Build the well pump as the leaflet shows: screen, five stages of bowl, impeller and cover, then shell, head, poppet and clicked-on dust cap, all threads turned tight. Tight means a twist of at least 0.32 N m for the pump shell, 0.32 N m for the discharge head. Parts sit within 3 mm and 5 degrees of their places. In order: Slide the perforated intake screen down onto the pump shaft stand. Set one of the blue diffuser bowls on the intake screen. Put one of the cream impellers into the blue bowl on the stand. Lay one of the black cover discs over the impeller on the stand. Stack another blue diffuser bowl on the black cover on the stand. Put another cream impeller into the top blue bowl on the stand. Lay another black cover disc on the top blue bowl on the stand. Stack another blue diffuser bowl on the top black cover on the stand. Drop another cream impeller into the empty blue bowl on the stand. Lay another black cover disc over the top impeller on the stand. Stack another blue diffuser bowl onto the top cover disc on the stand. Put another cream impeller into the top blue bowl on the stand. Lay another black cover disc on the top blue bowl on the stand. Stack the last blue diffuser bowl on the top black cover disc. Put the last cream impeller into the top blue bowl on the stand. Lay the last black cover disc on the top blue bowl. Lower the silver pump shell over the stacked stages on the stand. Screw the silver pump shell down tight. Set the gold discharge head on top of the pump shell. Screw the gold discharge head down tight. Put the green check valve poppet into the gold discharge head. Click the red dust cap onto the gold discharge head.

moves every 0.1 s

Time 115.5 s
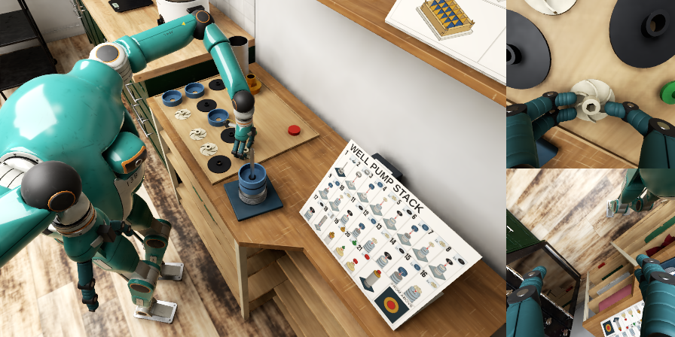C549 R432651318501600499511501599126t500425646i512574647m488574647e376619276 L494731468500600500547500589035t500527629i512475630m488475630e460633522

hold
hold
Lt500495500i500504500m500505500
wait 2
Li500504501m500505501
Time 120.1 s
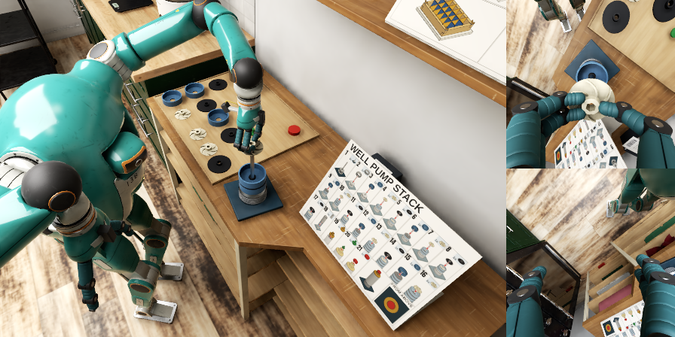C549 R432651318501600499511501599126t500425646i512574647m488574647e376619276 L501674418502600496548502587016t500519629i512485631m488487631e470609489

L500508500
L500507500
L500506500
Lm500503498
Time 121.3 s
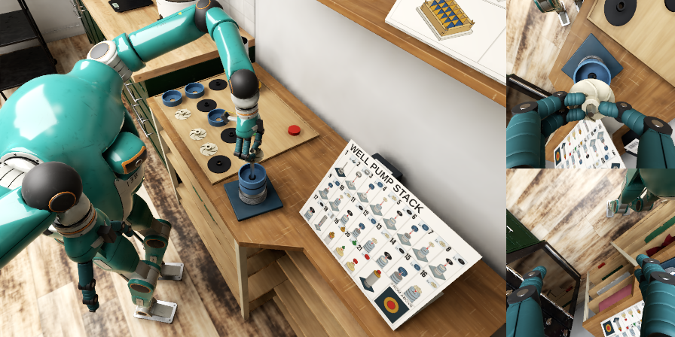C549 R432651318501600499511501599126t500425646i512574647m488574647e376619276 L501681418507600494549502587016t500519629i512485630m488486631e471612490

L499522501494500490500
L499522501494500489500
L499522501494500489500e497505512
L499523501494500490500e498506510
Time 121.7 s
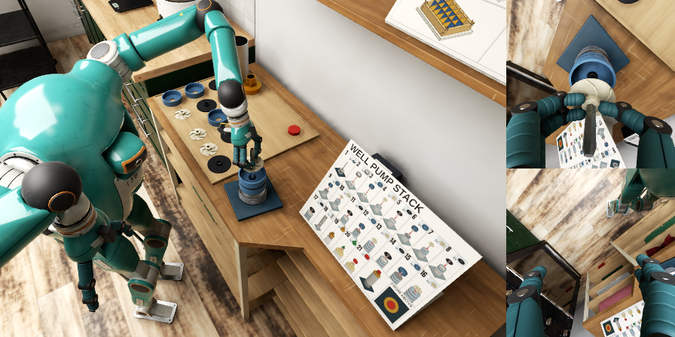C549 R432651318501600499511501599126t500425646i512574647m488574647e376619276 L501691417524596485549502587016t500519630i512485630m488487630e470615496

L499525501496500493500
L499528501498500496500
L499523501
L499517501
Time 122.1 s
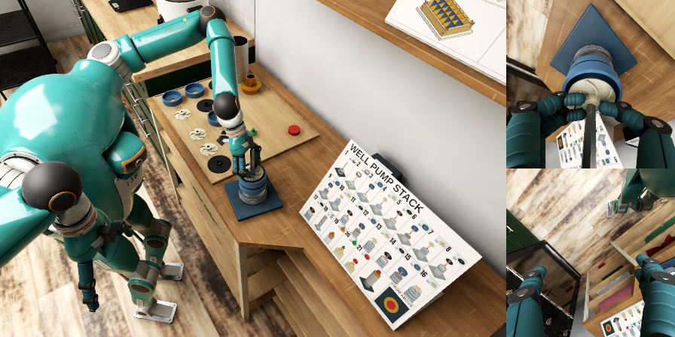C549 R432651318501600499511501599126t500425646i512574647m488574647e376619276 L501701417529594482549502587016t500519630i512485630m488487630e471620497

L499510501
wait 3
L499502501i500502500
hold
hold
Lt500498499i500501500m500501499
Lt500499500i500501500m500501500
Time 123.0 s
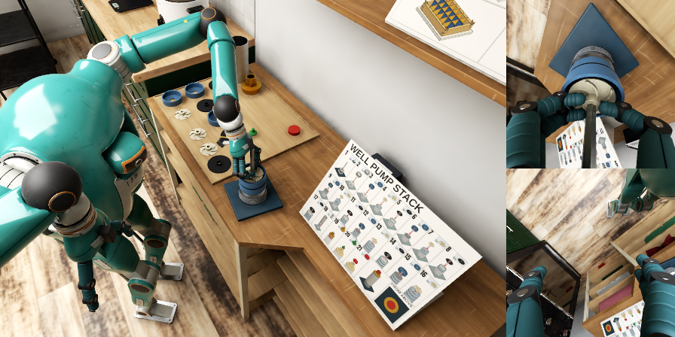C549 R432651318501600499511501599126t500425646i512574647m488574647e376619276 L501703417529594482549502587016t500519630i512486629m488487630e472621497

Lt500502500i500498500m500498500
Lt500503500i500497500m500497500
Lt500505500i500495500m500495500
Lt500506500i500494501m500491500
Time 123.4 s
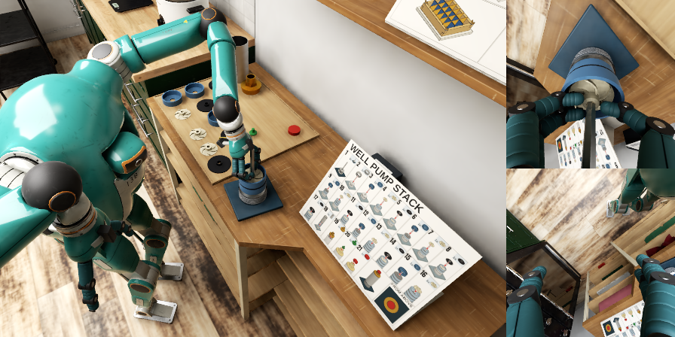C549 R432651318501600499511501599126t500425646i512574647m488574647e376619276 L501703418529594482549502587020t500521630i512484629m488485630e472621497

Lt500503500i500495501
L501500500i500496501
Lm500498500
hold
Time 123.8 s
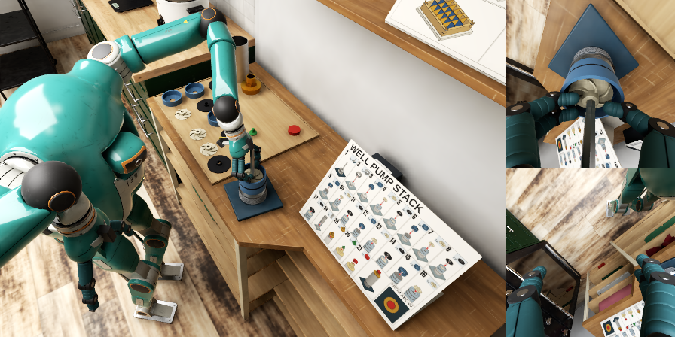C549 R432651318501600499511501599126t500425646i512574647m488574647e376619276 L501703418529594482549502587031t500525630i512478630m488477630e472621497

L500497500
L500492500t500499500
L500487501
L500484501
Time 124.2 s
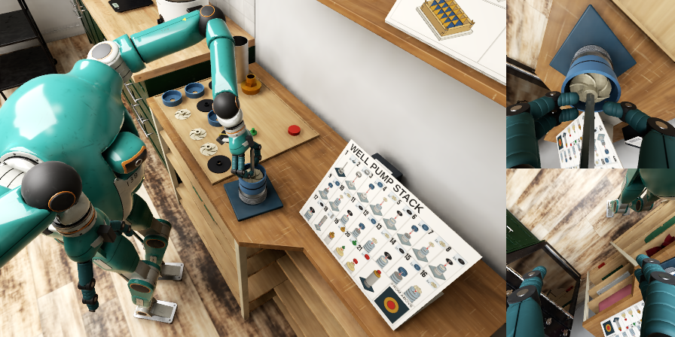C549 R432651318501600499511501599126t500425646i512574647m488574647e376619276 L501699418529594482549502587030t500524630i512478630m488477630e471620498

L500486500
L501492500
hold
hold
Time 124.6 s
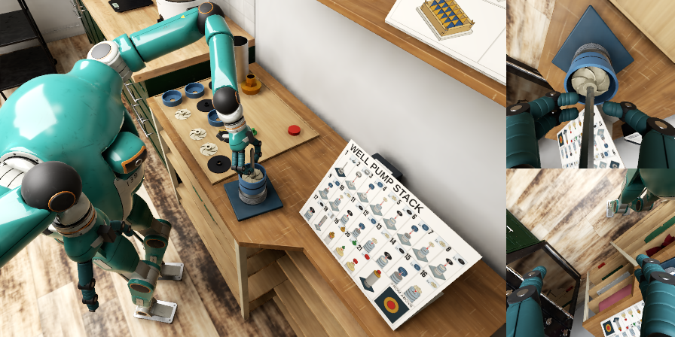C549 R432651318501600499511501599126t500425646i512574647m488574647e376619276 L501696418529594482549502587030t500524630i512478630m488477630e471618498

hold
hold
L493499504t500502500i500498500m500498500e497495504
L485497508e495494509
L473495516e490492518
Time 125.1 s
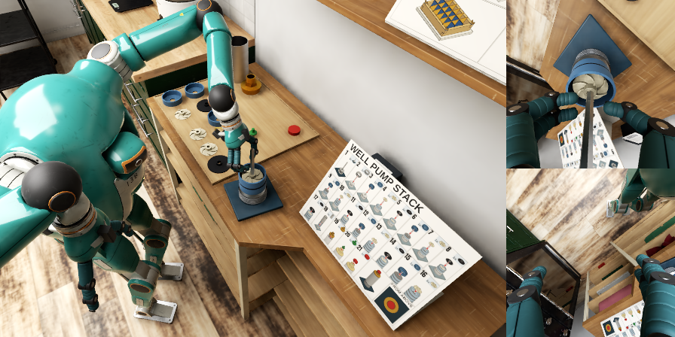C549 R432651318501600499511501599126t500425646i512574647m488574647e376619276 L497695420529594482549502587033t500526630i512476630m488476631e469616500

L464496525500498501500e485491526
L465496536500495501500
L471501544501491502500
L480505551502488503500
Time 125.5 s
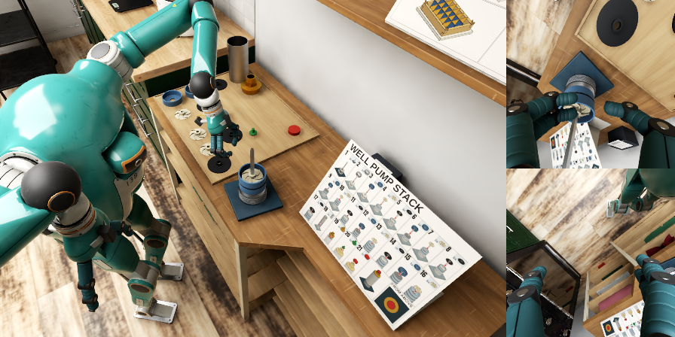C549 R432651318501600499511501599126t500425646i512574647m488574647e376619276 L483695437529594485541502591034t500526630i512476630m488475631e461614514

L487506553502486504500e470500537
L490507555501485504500e465500537
L491507554501485504500
L491508554501485504500
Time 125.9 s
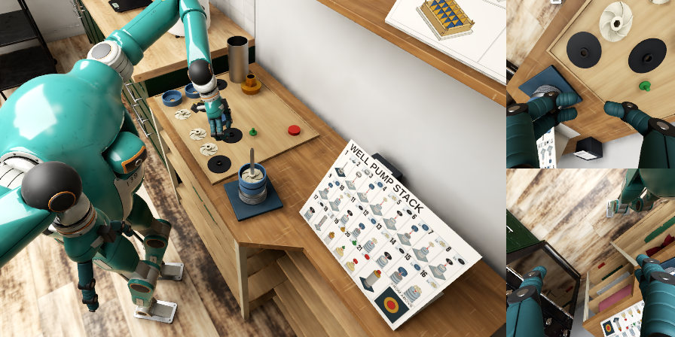C549 R432651318501600499511500599126t500425646i512574647m488574647e376619276 L479698460526596493520502598034t500526630i512476630m488475631e447614530

L491507554501485504500
L491507555501485504500
L490507555501485504500
L491507554501485504500
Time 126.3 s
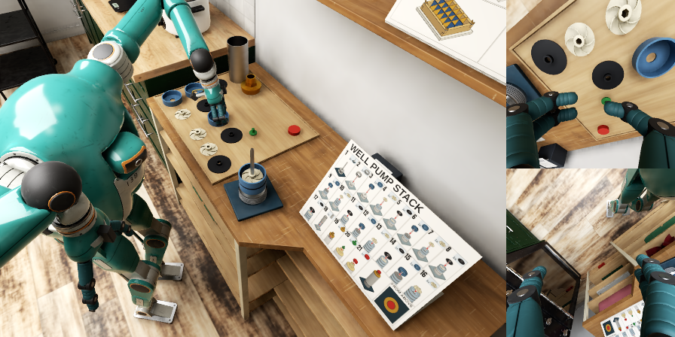C549 R432651318501600499511500599126t500425646i512574647m488574647e376619276 L475701484522598499497502600034t500526630i512476630m488475631e428616543

L491507554501484504500
L491507554500485504500
L491507555500485504500
L491507555499485504500
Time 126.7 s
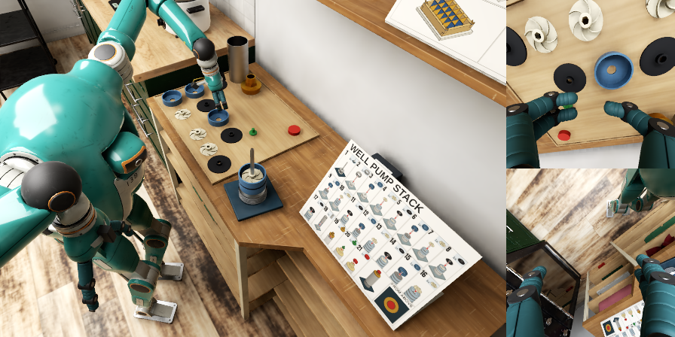C549 R432651318501600499511501599126t500425646i512574647m488574647e376619276 L472704508516599503475501597034t500526630i512476630m488475631e410617548

L491507554499485503500e469502503
L491507555499485503500e473504502
L491507555499485503500e478503501
L491507555499485504500e485500500
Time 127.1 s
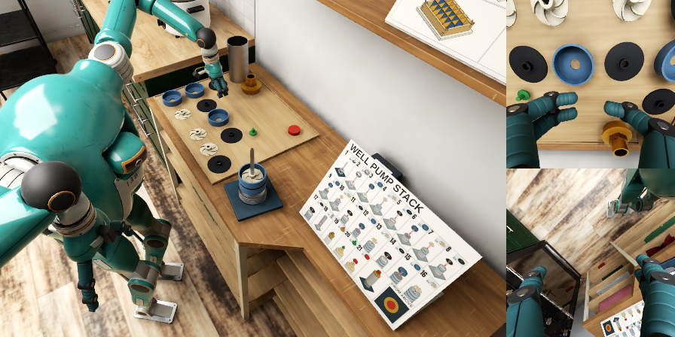C549 R432651318501600499511501599126t500425646i512574647m488574647e376619276 L468707531510599504454501589034t500526630i512476630m488475631e398618549

L491507555499485504500e489501500
L491507554499485503500
L491507554499485503500
L490507555498485503500
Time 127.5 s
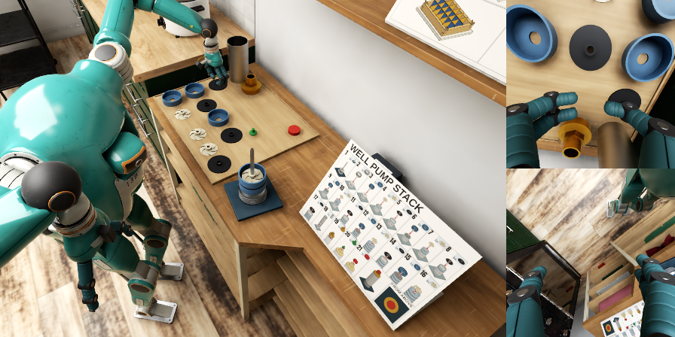C549 R432651318501600499511501599126t500425646i512574647m488574647e376619276 L464710555504600503435500576034t500526630i512476630m488475631e395618549

L491508554498485503500
L491513552498486502500
L493518546498488502500
L495522530500492501500
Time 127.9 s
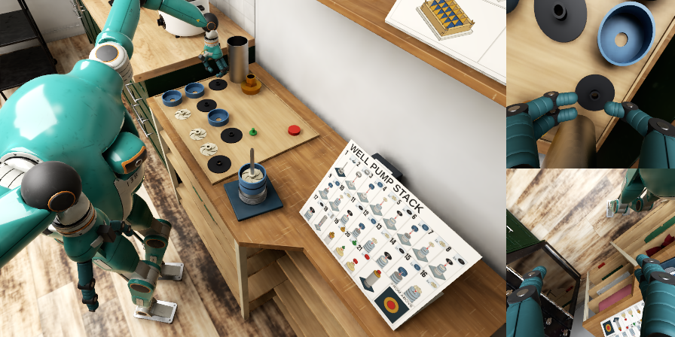C549 R432651318501600499511501599126t500425646i512574647m488574647e376619276 L461716576500600499422501562034t500526630i512476630m488475631e401618550

L498522512501496501500
L500515502
L500506500500500500500
hold
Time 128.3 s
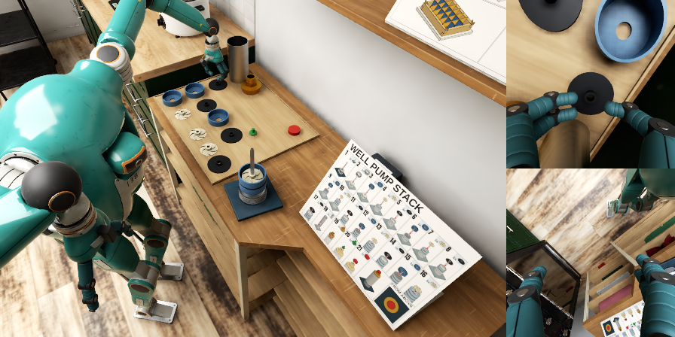C549 R432651318501600499511501599126t500425646i512574647m488574647e376619276 L461721577500600500421500561034t500526630i512476630m488475631e406619549

L500500500
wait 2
L501504501
L502510503
L503517504
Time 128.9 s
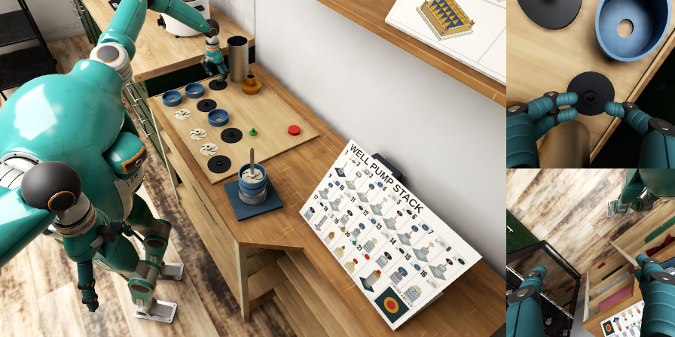C549 R432651318501600499511501599126t500425646i512574647m488574647e376619276 L461723577500600500421500561034t500526630i512476630m488475631e408620549

L503521504
L502520502
L501515501
L500508500
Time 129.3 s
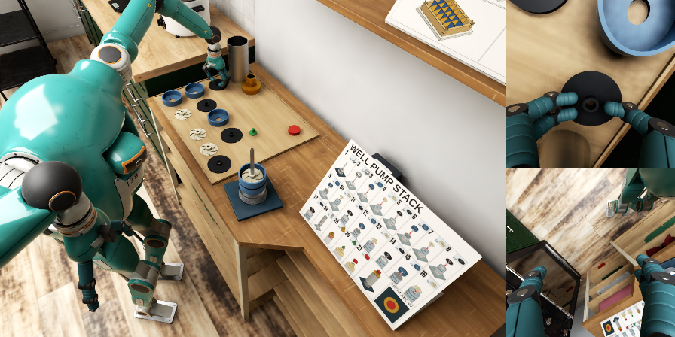C549 R432651318501600499511501599126t500425646i512574647m488574647e376619276 L462731578500600500421500561034t500526630i512476630m488475631e415623549

L500503500
hold
L500501500
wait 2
Lt500494500i500505500m500505500
hold
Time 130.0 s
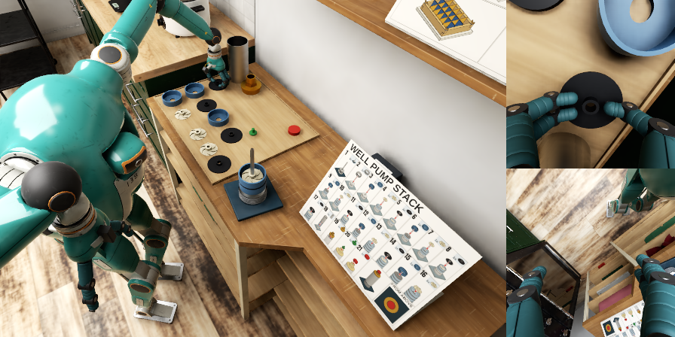C549 R432651318501600499511501599126t500425646i512574647m488574647e376619276 L462732578500600500421500561032t500525629i512476630m488476630e416623549

Lm500505500
Lt500497500i500505500m500505500
Li500505500m500505500
Lm500505500
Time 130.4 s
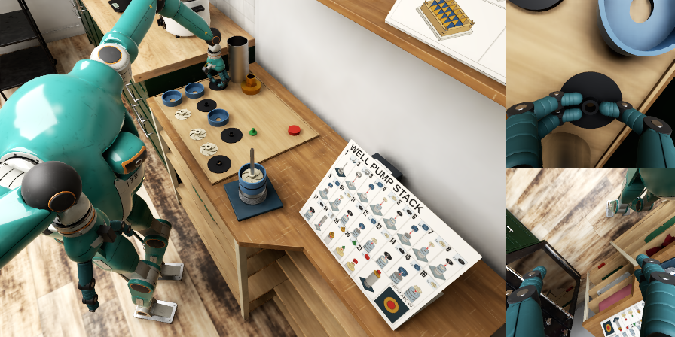C549 R432651318501600499511501599126t500425646i512574647m488574647e376619276 L462732578500600500421500561021t500520629i512482630m488481630e416623549

Lt500498500i500505500m500505500
Lt500497500i500505500m500505500
Lt500496500m500505500
Lt500501500i500505500m500500501
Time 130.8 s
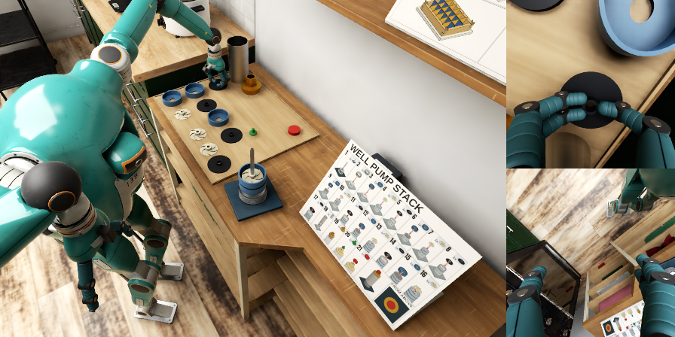C549 R432651318501600499511501599126t500425646i512574647m488574647e376619276 L462732578500600500421500561014t500517630i512487631m488487631e416623549

Lt500500499i500500499m500501499
Lt500498498i500502498m500502498
L499499500i500501499
L500494500t500496499m500503499
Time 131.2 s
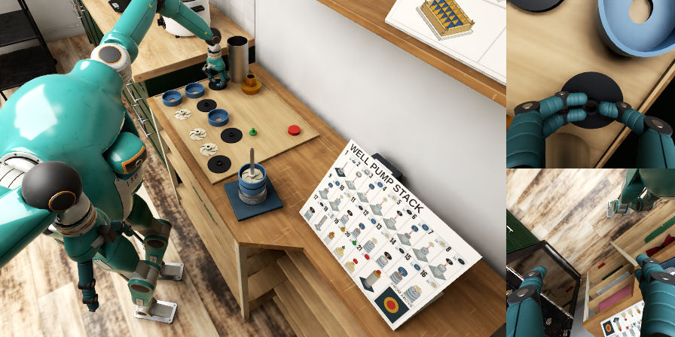C549 R432651318501600499511501599126t500425646i512574647m488574647e376619276 L462732578500600500421500561014t500518629i512488630m488487630e416623549

L500486500
L500477500i500502499
L502471493500502500500i500503499
L505467481500506500500
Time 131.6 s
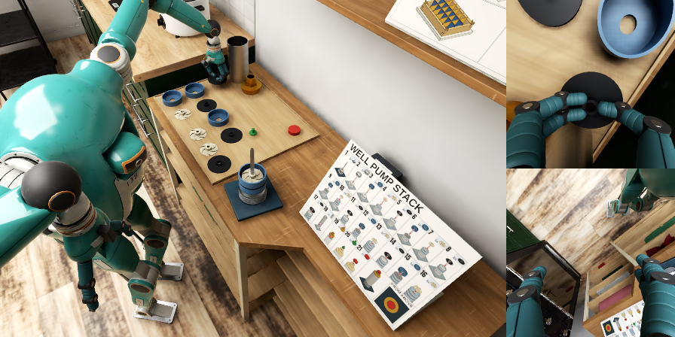C549 R432651318501600499511501599126t500425646i512574647m488574647e376619276 L462721576500600500422500563013t500517629i512487631m488487631e409620549

L508469468500511500500
L511476458500514500500
L513482452500516500500
L513483449500517500500
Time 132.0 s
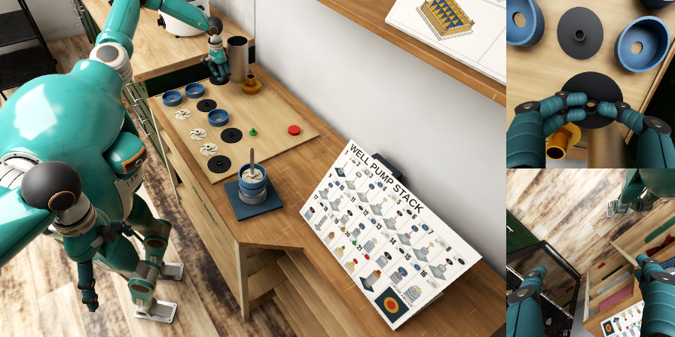C549 R432651318501600499511501599126t500425646i512574647m488574647e376619276 L467711558500600501437500578013t500517629i512487631m488487631e402617549

L513483449499517500500
L513483450499517500500
L513483450500517501500
L513483450500517501500
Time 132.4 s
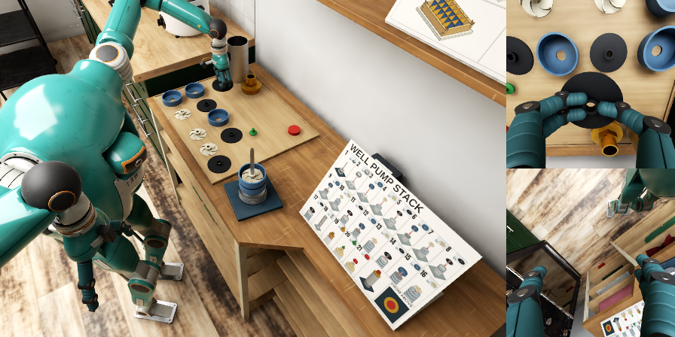C549 R432651318501600499511501599126t500425646i512574647m488574647e376619276 L472704536500600501459499591013t500517629i512487631m488487631e403617549

L513483450499516500500
L513483449499516500500
L512483450500517500500
L513483450500517500500
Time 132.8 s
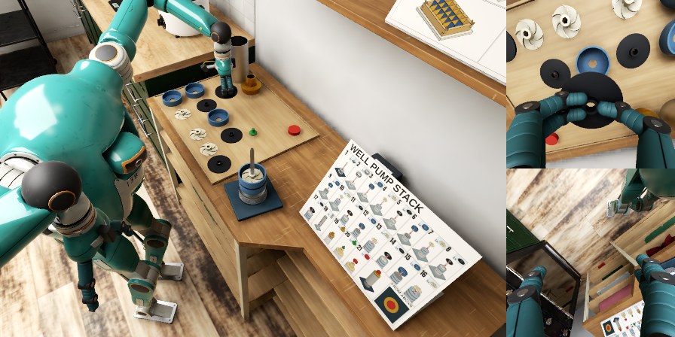C549 R432651318501600499511501599126t500425646i512574647m488574647e376619276 L476697517500600501479500598013t500517629i512487631m488487631e412617548

L513483450499517500500
L513483450499517500500
L513482450500517500500
L513482449500516500500e539496482
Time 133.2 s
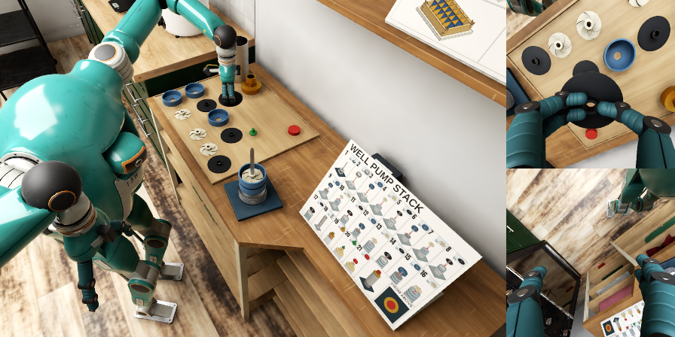C549 R432651318501600499511501599126t500425646i512574647m488574647e376619276 L482689493500600500508500600013t500517629i512487631m488487631e426617544

L513483450500516500500e539494480
L513483450500517500500e539494477
L512483450500517501500e538495475
L513482450499517500500e536494472
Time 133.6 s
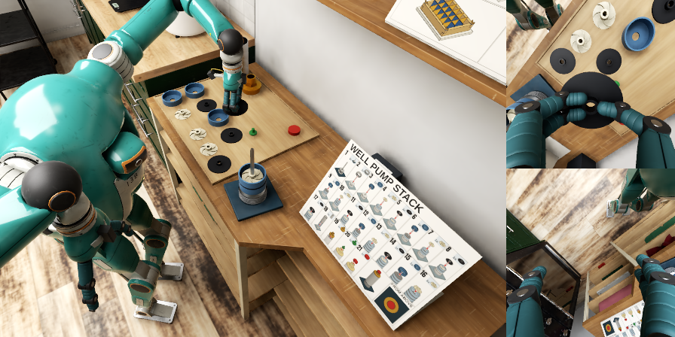C549 R432651318501600499511501599126t500425646i512574647m488574647e376619276 L488681472500600500532500595013t500517629i512487631m488487631e443614533

L513483450499516500500
L513483450500516500500
L513483450500517500500
L513484450500516500500
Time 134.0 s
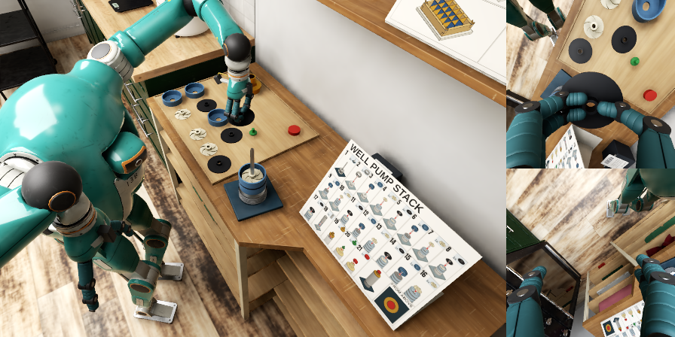C549 R432651318501600499511501599126t500425646i512574647m488574647e376619276 L493674450500600500554500584013t500517629i512487631m488487631e457612518

L512487449500514500500
L513490448499511499500
L513494450499508499500e521497455
L512497455500505500500e517497457
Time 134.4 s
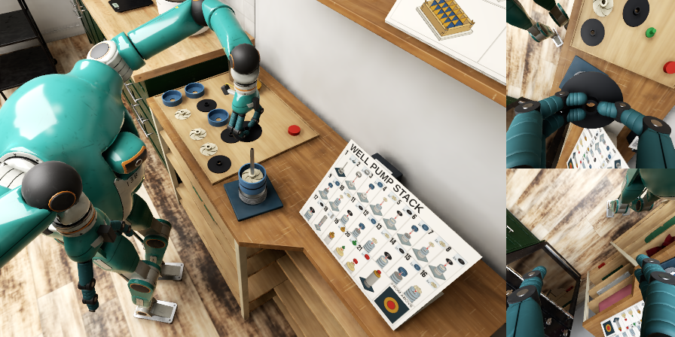C549 R432651318501600499511501599126t500425646i512574647m488574647e376619276 L498670428500600500566500575013t500517629i512487631m488487631e468611499

L510500463
L507502473
L504500484499500499500
hold
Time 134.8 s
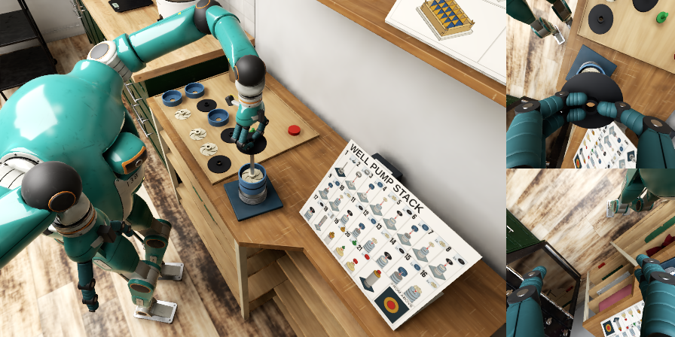C549 R432651318501600499511501599126t500425646i512574647m488574647e376619276 L500671418500600500567500574013t500517629i512487631m488487631e472611487

L500500499
hold
hold
hold
L501505500499500501500
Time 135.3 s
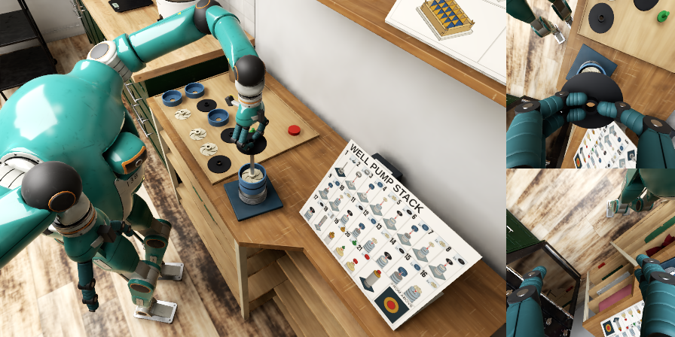C549 R432651318501600499511501599126t500425646i512574647m488574647e376619276 L500671418500600500567500574013t500517629i512487631m488487631e472611487

L501509500498500501500
L501511500
L500509500499500500500
L500509500
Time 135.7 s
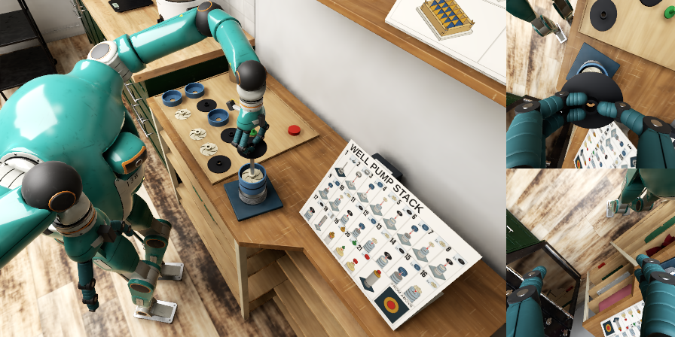C549 R432651318501600499511501599126t500425646i512574647m488574647e376619276 L501675418499600497567503574013t500517629i512487631m488487631e472613488

L500508500
L500508500t500498500i500504498
L500509500
L500513500498500499500
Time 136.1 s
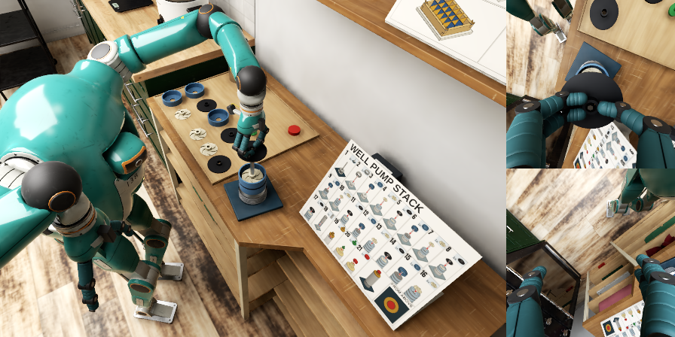C549 R432651318501600499511501599126t500425646i512574647m488574647e376619276 L501679418499600497567503574013t500518630i512488631m488487631e473615488

L500516500497500496500
L500517501495500494500
L500516501493500492500
L500517501492500492500
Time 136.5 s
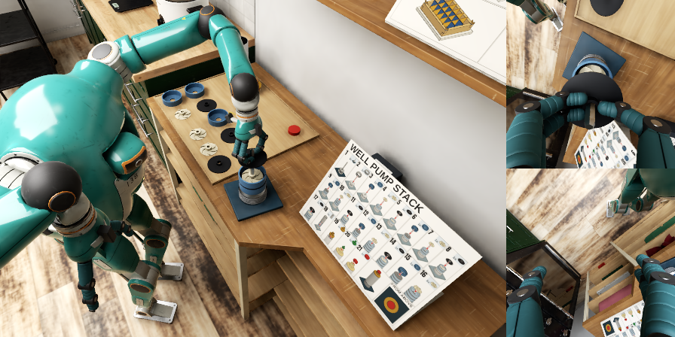C549 R432651318501600499511501599126t500425646i512574647m488574647e376619276 L501686418509599489567503574013t500518630i512488631m488487631e472618493

L500517501493500492500
L500517501493500491500
L500517501493500491500
L500521501493500493500
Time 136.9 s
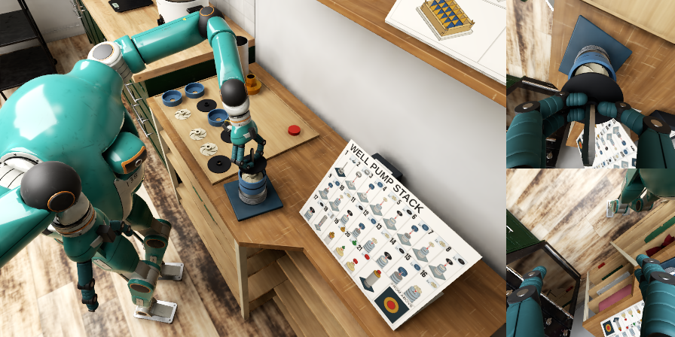C549 R431651318501600499511501599126t500425646i512574647m488574647e376619276 L501693418521595478568502573013t500518630i512488630m488487631e471622501

L500523501495500495500
L501520500
L501515500499500499500e501505500
L501510500
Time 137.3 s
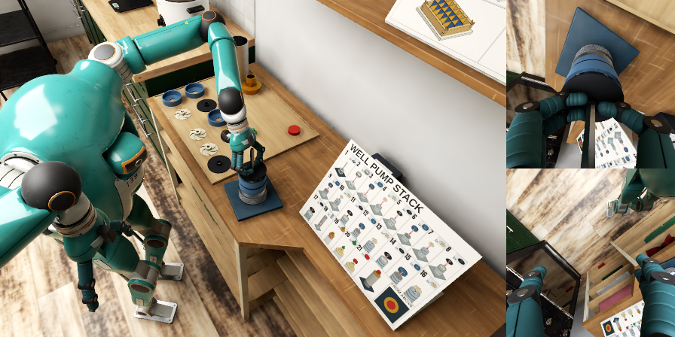C549 R432651318501600499511501599126t500425646i512574647m488574647e376619276 L501700417524594474568503573013t500518630i512488630m488488631e471626503

hold
hold
Li500502499m500503498
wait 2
Lt500499500i500501500m500502499
Lt500501500i500501500m500500501
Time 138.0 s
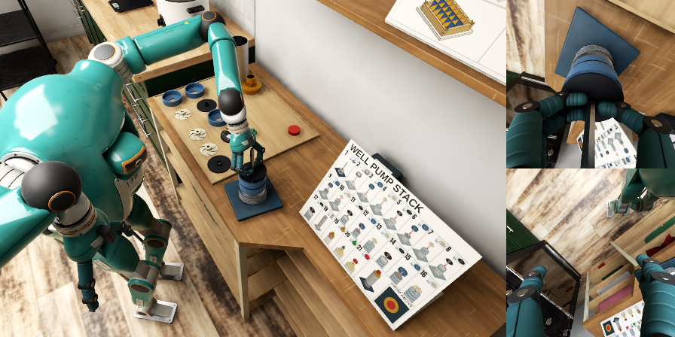C549 R432651318501600499511501599126t500425646i512574647m488574647e376619276 L501700417524594474568503573013t500518630i512488629m488488631e471626503

Lt500502500i500499500m500498500
Lt500503500i500497500m500497500
Lt500504500i500495500m500495499
Lt500506500i500491500m500491500
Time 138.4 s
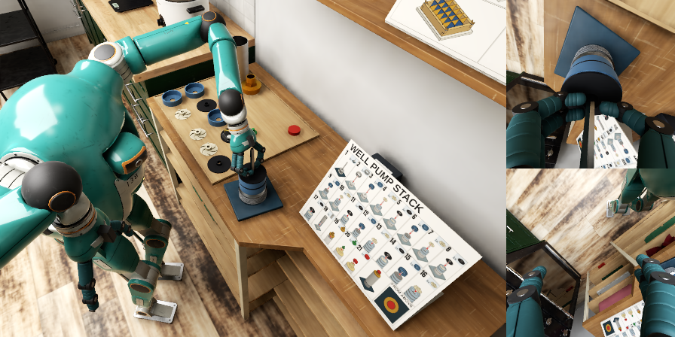C549 R432651318501600499511501599126t500425646i512574647m488574647e376619276 L501701418524594474568503573019t500521630i512486630m488485631e471626503

L500500500t500503500i500492501
hold
hold
hold
hold
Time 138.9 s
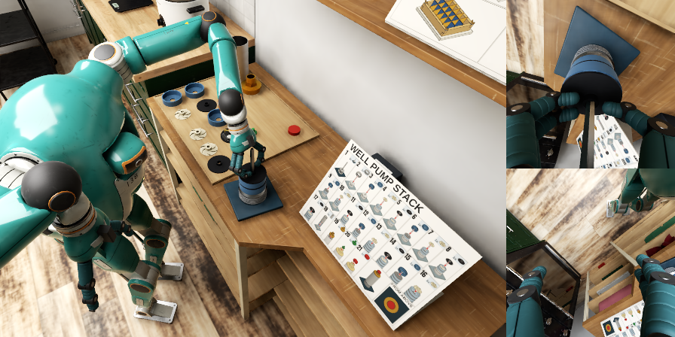C549 R432651318501600499511501599126t500425646i512574647m488574647e376619276 L501701418524594474568503573029t500524630i512478630m488477631e471626503

hold
L500497500
L501492501
L501487501
L501484501
